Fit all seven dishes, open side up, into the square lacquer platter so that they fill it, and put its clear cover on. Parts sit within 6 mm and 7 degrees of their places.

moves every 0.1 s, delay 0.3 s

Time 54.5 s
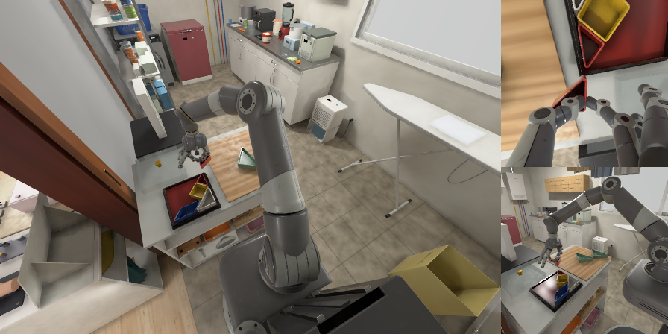C552 R429682401494600500402494479000t500490675i530600674m500510677r470600674e506566353

R488499448499516500500r500497501
R488500449499516500500
R489501451499516500500
R491502458499514500500
R493502465499511500500
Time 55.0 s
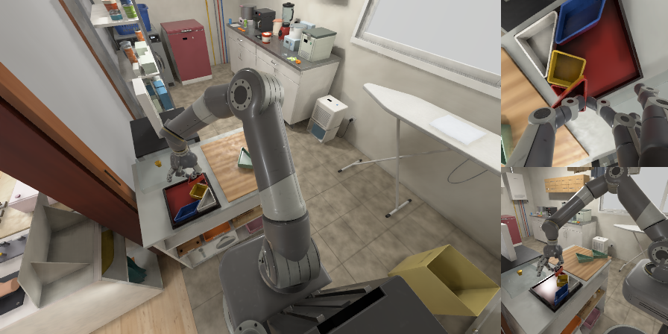C552 R423682373494600501401494510000t500490675i530595676m500510677r470595676e501555341

R495504476500507500500
R497506485500505500500
R499505493499502500500
R500502498
hold
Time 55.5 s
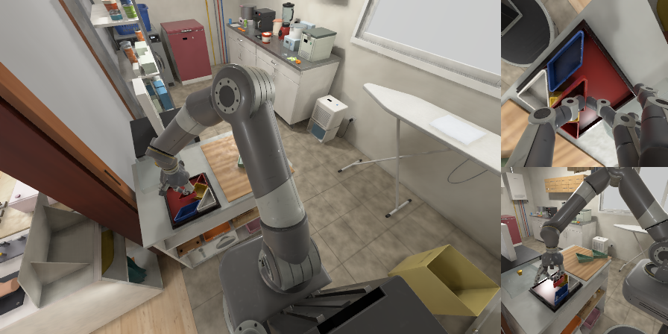C552 R419684356494600502404494528000t500490675i530595676m500510677r470595676e496551334

R500500500
hold
hold
R501503501498500498500
R501507502496500497500
R500511502
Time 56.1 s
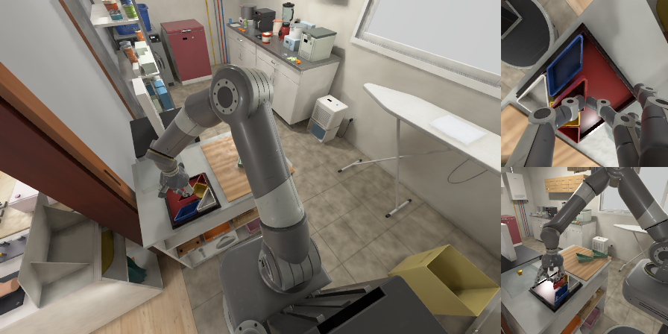C552 R419684355494600501404494528000t500490675i530595676m500510677r470595676e495551334

R501512501499500499500e497508508
R502511499e497507506
R502511500e497505504
R502511500e497505504
R502510500e498504503
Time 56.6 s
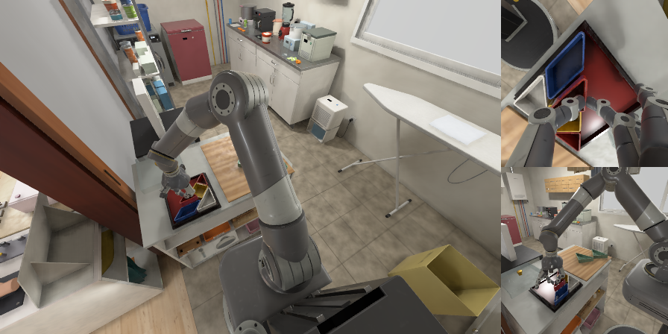C552 R420690356498600498404498529000t500490675i530595676m500510677r470595676e493556339

R503508500e498503502
R503507500e499503502
R502505500e499502502
R501503500e499501501
Re499501501
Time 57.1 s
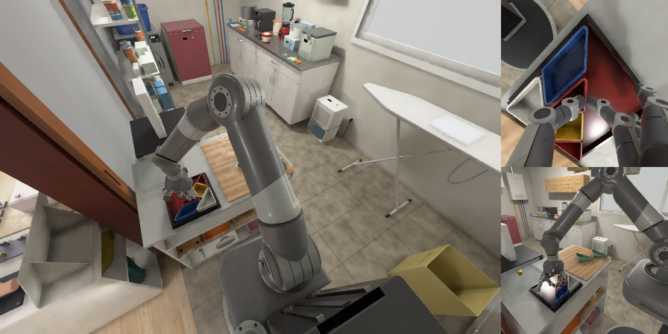C552 R421695356498600498404498529000t500490675i530595676m500510677r470595676e492558340

hold
hold
R500502500t500513494m500479490
Rt500500501m500499500
Rt500498500m500501500
Rt500497500m500502500
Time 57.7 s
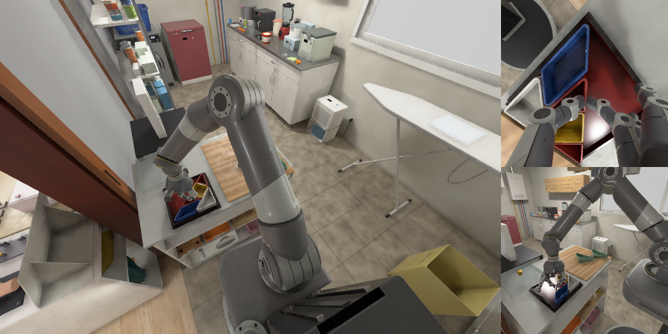C552 R421696356497600498404498528000t500490675i530595676m500510677r470595676e492558341

Rt500497499m500503499
Rt500494500i500508496m500505500r500508496
Rt500493500i500517491m500504500r500519490
Rt500495500i500518489r500520488
Rt500498500i500515490r500516489
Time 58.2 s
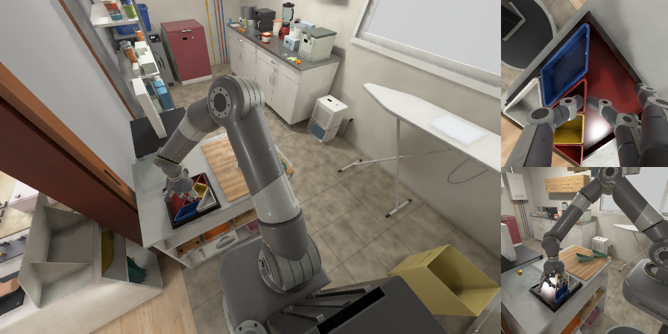C552 R421696356498600498404498528005t500486675i530597676m500514677r470596675e492558341

Ri500511492r500512491
R500496500i500510492r500509493
R500489500i500507494
R503481502501500500500r500502498
R506475506501499500500
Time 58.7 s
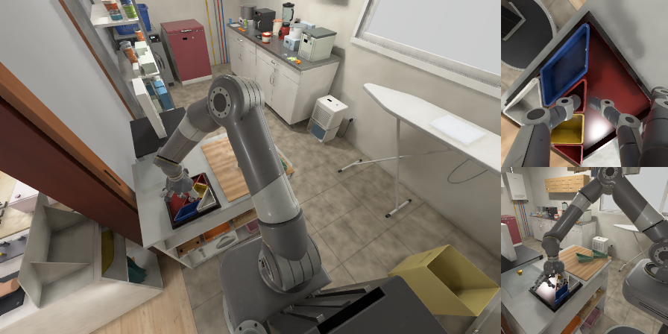C552 R421696356498600498404498529012t500481676i530620661m500517678r470622659e492558340

R514476515501499499500i500501499r500501499
R525485528503498498500i500501499r500503497
R532493535504497498500
R534497537504497498500
R534499536504498497500
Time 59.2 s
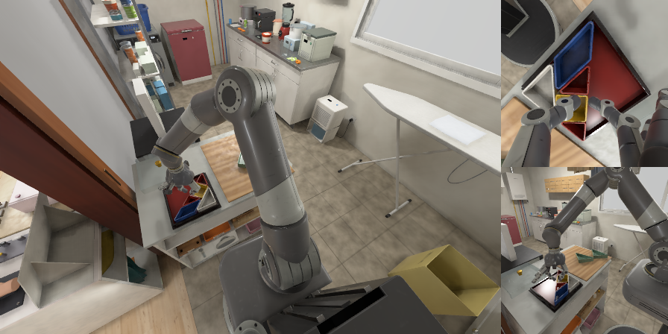C552 R428685363499600501404499527012t500481676i530624657m500517678r470622659e499552337

R534500537504498497500e516501505
R534500537504497498500
R534500537504497498500
R534500537504497497500
R534500536504498497500
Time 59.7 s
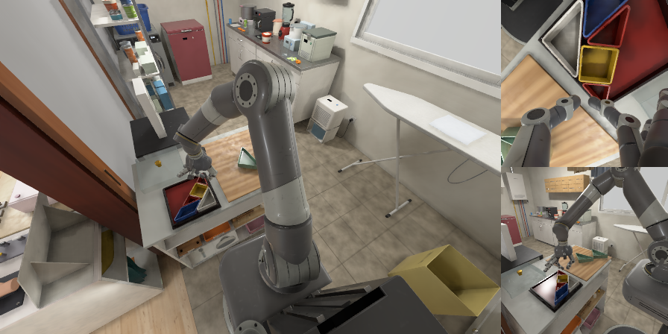C552 R446684383502600508402500521012t500481676i530625657m500517678r470622659e509551339

R534500536504498498500
R534500537505498498500
R533501537505497497500
R534502537504497497500
R531502534504498498500
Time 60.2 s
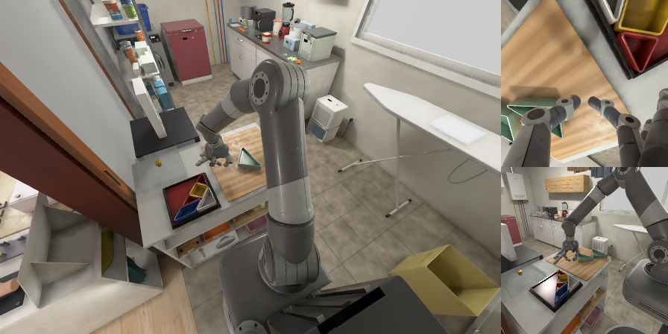C552 R465684404506599516401503517012t500481676i530625657m500517678r470622659e515552341

R527502528504498498500e511506508
R519503520503498498500
R512505513
R507505508501500499500r500504496
R503504503
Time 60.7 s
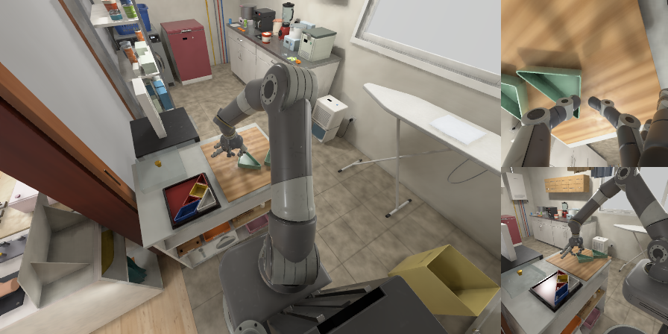C552 R480686421509597522401506512012t500481676i530625657m500517678r470622659e521556346

hold
hold
hold
R500500500
hold
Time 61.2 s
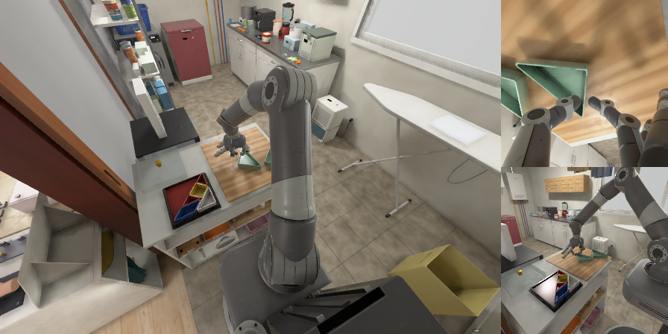C552 R482687423510597523401507512012t500481676i530625657m500517678r470622659e521557347

R500504500t500498500m500502500
R501511500
R501516500
R500517500
R499515499
R500512499
R500508500
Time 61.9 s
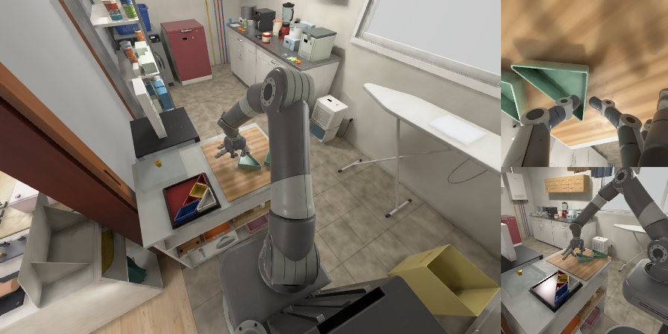C552 R482692423510597523401507512016t500479676i530625657m500518678r470622659e520560350

R500503500
hold
hold
hold
Rt500504500m500497500r500503498
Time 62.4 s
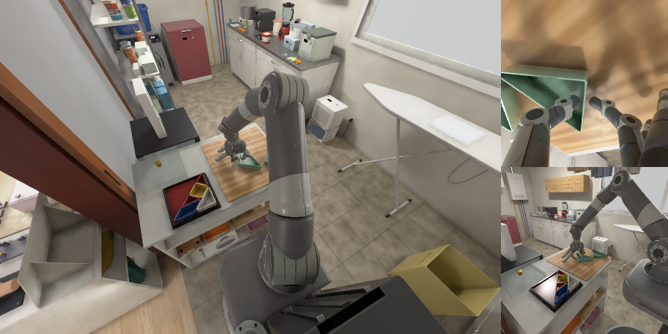C552 R482697423510597523401507512016t500479676i530625657m500519678r470622659e519561351

Rt500505500m500496500
Rm500496500
Rt500505500m500496500
Rt500505500m500496500
Rm500496500
Rt500505500m500496500
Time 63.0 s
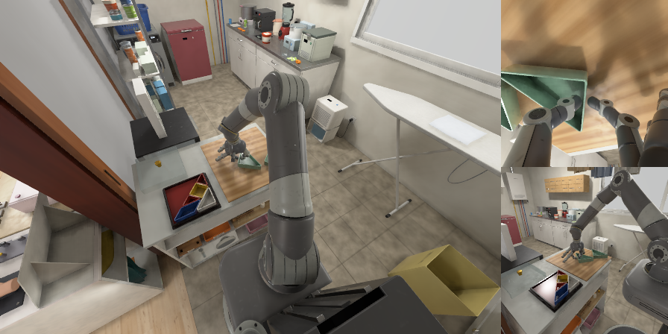C552 R482697423510597523401507512007t500484676i530625657m500514678r470624657e519561351

Rt500499500m500495500
Rt500505498i500499501m500493497r500499501
Rt500515493i500495505m500478489r500494505
Rt500524487i500493506m500466479r500493506
Rt500526486i500492506m500464477r500492506
R500498500t500526486i500491507m500463477r500492506
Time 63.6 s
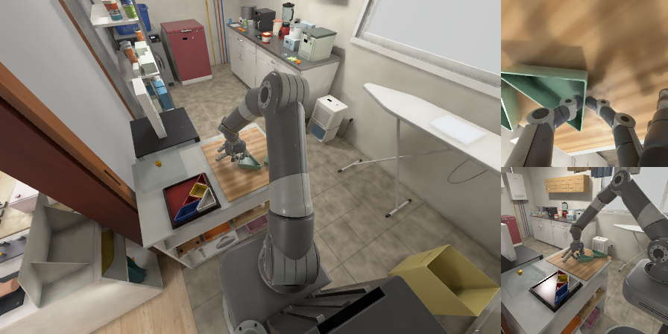C552 R482697423510597523401507512000t500488676i530624658m500510678r470623658e519561351

R500492500500500499500i500494504r500492506
R499483499500499498500i500497502r500492505
R493474495500496499500r500492505
R486469489500492499500i500502499r500492505
R474475478500485499500r500492505
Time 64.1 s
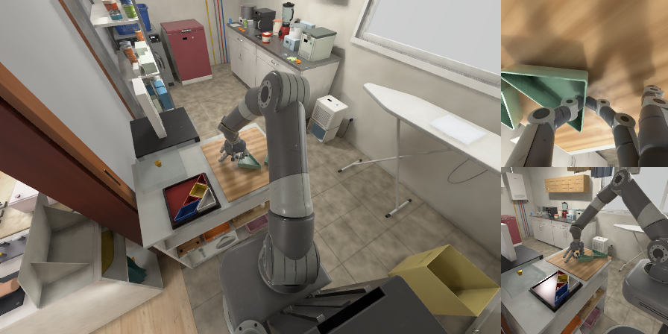C552 R482694423511597523401508512000t500489675i530606671m500509677r470611668e519560349

R460484468500478500500r500492504
R454492464500475500500r500493504
R454496464500475499500r500494503e493494493
R454499464499474499500e493498496
R455499464499474500500e491499496
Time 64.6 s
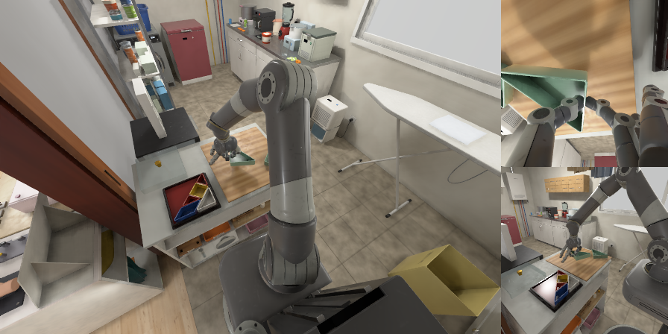C552 R466683410503597526402508480000t500489675i530608670m500509677r470599674e517551341

R455499464500474500500e490499497
R454499464500474500500
R454500464499475500500
R454500464500475501500
R455500464500474501500
